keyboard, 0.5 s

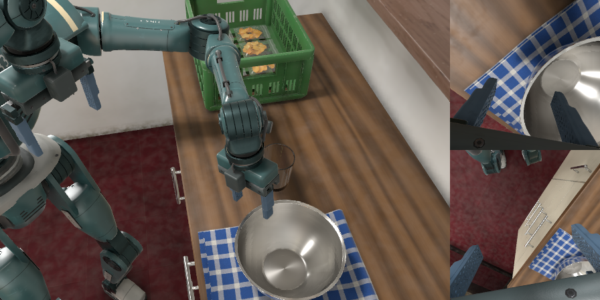R -256 450 449, 0 100 0, 56 0 83, 110. L 46 679 451, 13 98 -13, 73 -18 -66, 68. Camera 1701, -1 75 66, 100 1 0

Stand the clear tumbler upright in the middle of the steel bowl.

L> d39 r32 w91 k1 q10 j8 z42
